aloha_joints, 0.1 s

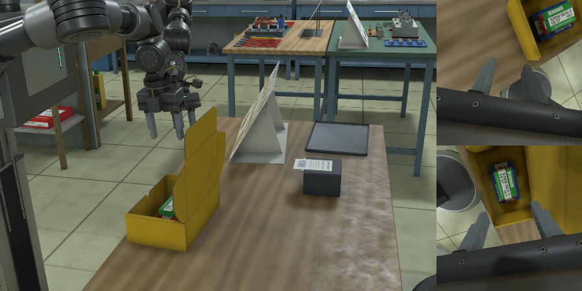R joints 111 15 -107 108 -70 11 -79, 498 -85 265, 8 6 -99, 99 -14 7, 65. L joints 95 40 -108 124 -49 -15 -55, 482 147 181, 24 -40 -89, -70 -71 13, 40. Torso joints 793. Base. Camera 896 -1258 726, -20 90 -37, 98 21 -3
[1.660, 0.706, -1.888, 2.161, -0.861, -0.264, -0.964, 0.37, 1.935, 0.257, -1.863, 1.882, -1.215, 0.194, -1.379, 0.59, 0.793, 0.000, 0.000, 0.000]

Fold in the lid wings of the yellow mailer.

[1.638, 0.743, -1.867, 2.074, -0.777, -0.138, -1.242, 0.37, 2.085, 0.230, -1.891, 1.838, -1.215, 0.345, -1.400, 0.59, 0.794, 0.000, 0.000, 0.000]
